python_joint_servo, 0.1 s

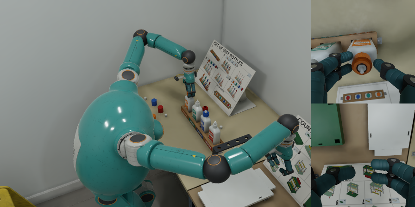R joints 109 71 -73 69 99 -100 -79, 585 -359 1033, 1 -1 -100, -21 98 -1, 22, tips 0 -20 129, 12 19 131, -12 19 130. L joints 98 96 -77 123 -80 81 141, 403 328 934, 0 0 -100, -5 100 0, 34, tips 0 26 145, 12 -25 147, -12 -25 146. Torso joints 432. Base. Camera 52 -1117 2078, 8 77 -63, 98 -17 -8
right.servo_j([1.895, 1.241, -1.271, 1.201, 1.720, -1.739, -1.379])
right.gripper.move(0.022)
right.move_thumb(0.000, -0.020, 0.129)
right.move_index(0.012, 0.019, 0.131)
right.move_middle(-0.012, 0.019, 0.130)
left.servo_j([1.710, 1.684, -1.351, 2.145, -1.398, 1.407, 2.464])
left.gripper.move(0.034)
left.move_thumb(0.000, 0.026, 0.145)
left.move_index(0.012, -0.025, 0.147)
left.move_middle(-0.012, -0.025, 0.146)
torso.move(0.432)
base.move(0.000, 0.000, 0.000)

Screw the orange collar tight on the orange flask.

right.move_thumb(0.000, -0.021, 0.129)
right.move_middle(-0.012, 0.019, 0.131)
left.servo_j([1.733, 1.686, -1.377, 2.146, -1.396, 1.402, 2.458])
left.gripper.move(0.024)
left.move_thumb(0.000, 0.021, 0.145)
left.move_index(0.012, -0.020, 0.147)
left.move_middle(-0.012, -0.021, 0.146)
